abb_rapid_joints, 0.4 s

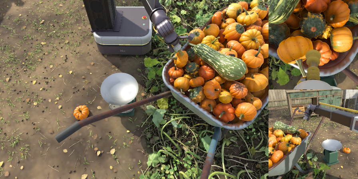R joints 71 92 171 188 31 -78 107, 429 -804 670, 55 -6 -84, -2 -100 5, 40. Torso joints 306. Camera 244 -1461 1393, -7 51 -86, 100 6 -4
MoveAbsJ [71.0,91.7,171.1,188.4,30.7,-78.1,106.5], vmax, fine, tool0;
g_MoveTo 40.0;
Set_torso [306.1];

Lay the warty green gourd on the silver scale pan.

MoveAbsJ [68.6,88.3,178.9,195.9,30.7,-73.9,106.9], vmax, fine, tool0;
